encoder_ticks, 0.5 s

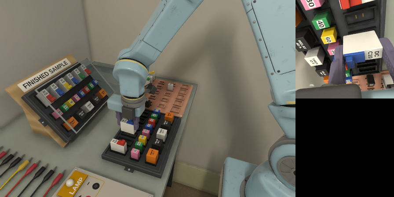R joints 31 29 30 123 -36 39 -82, 465 -54 939, -1 0 -100, 100 -1 -1, 45. Torso joints 532. Base. Camera 265 350 1351, 30 -77 -57, -93 -37 1
2403,2380,2388,3453,1636,2495,1116,45,532,0,0,2048

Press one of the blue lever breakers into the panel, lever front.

2358,2412,2368,3451,1615,2459,1159,37,532,0,0,2048
